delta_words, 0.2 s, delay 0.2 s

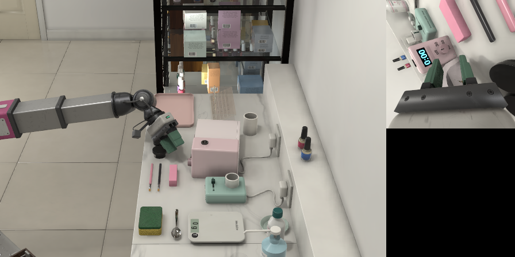R -62 1072 1643, 56 62 -55, -54 77 33, 36. Camera 1145, 0 52 85, 100 0 0

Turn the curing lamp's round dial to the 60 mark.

R right 21 down 7 near 18 tipaway 12 cw 32 tipright 19
